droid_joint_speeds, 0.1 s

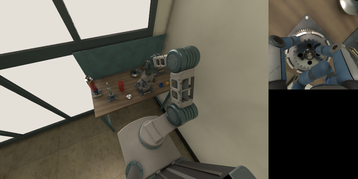R joints 83 -80 25 113 0 30 87, 495 -184 76, 20 -1 -98, 0 -100 1, 94, tips 0 -56 159, 22 0 158, 0 57 158, 24 0 98. Torso joints 572. Base. Camera 7 134 749, 54 -23 -81, -39 -92 0

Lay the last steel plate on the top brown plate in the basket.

[0.00, 0.00, 0.00, 0.00, 0.00, 0.00, 0.00, 0.38, 0.000, 0.017, 0.002, 0.000, 0.000, 0.000, 0.000, 0.000, 0.000, 0.000, 0.000, 0.000, 0.000, 0.000, 0.000, 0.00]
